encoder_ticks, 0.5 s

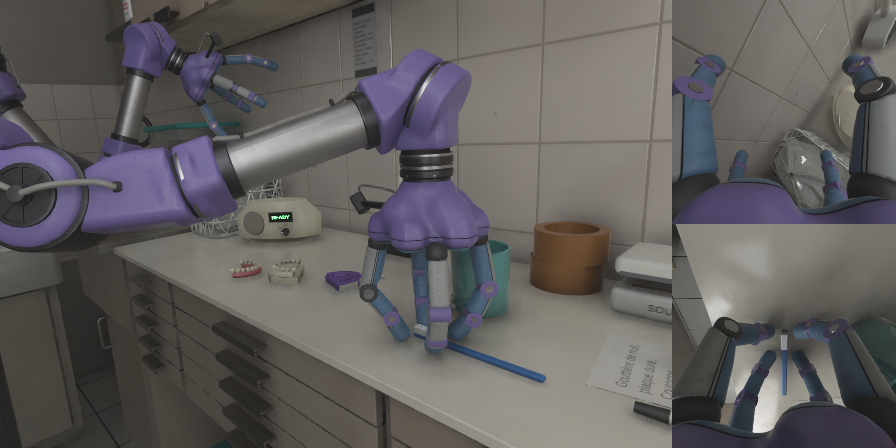R joints 42 20 63 66 -135 63, 683 -462 18, 0 0 -100, 93 -38 0, 43, tips 0 -32 179, 31 0 179, 0 31 179, -31 0 179. L joints 24 0 136 46 -128 136, 616 258 331, 84 0 -54, 0 -100 0, 195, tips 0 110 179, 110 0 179, 0 -110 179, -110 0 179. Camera 421 -902 258, 32 93 -21, 94 -34 -6
2528,2281,2761,2799,514,2762,43,0,-32,179,31,0,179,0,31,179,-31,0,179,2321,2048,3591,2569,591,3593,195,0,110,179,110,0,179,0,-110,179,-110,0,179

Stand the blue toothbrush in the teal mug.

2528,2281,2761,2799,516,2761,24,0,-22,179,22,0,179,0,22,179,-22,0,179,2321,2048,3590,2568,591,3592,195,0,110,179,110,0,179,0,-110,179,-110,0,179
